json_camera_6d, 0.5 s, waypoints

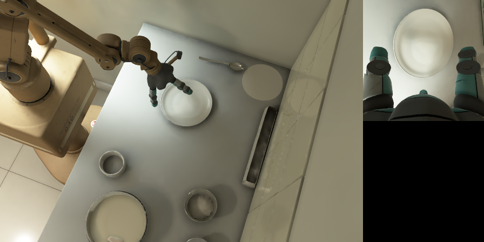R -41 -120 1344, 43 49 76, 6 82 -57, 133, tips 0 -81 120, 70 40 120, -69 40 119. Camera 2203, 1 -36 -93
{"arm": {"position": [-0.041, -0.120, 1.344], "rotation": [0.900, -0.295, -0.321, 0.064, 0.819, -0.570], "gripper": 0.133, "thumb": [0.000, -0.081, 0.120], "index": [0.070, 0.040, 0.120], "middle": [-0.069, 0.040, 0.119]}}

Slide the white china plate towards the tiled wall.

{"arm": {"position": [-0.052, -0.122, 1.360], "rotation": [0.902, -0.286, -0.322, 0.060, 0.824, -0.564], "gripper": 0.133, "thumb": [0.000, -0.081, 0.120], "index": [0.070, 0.040, 0.120], "middle": [-0.069, 0.040, 0.119]}}
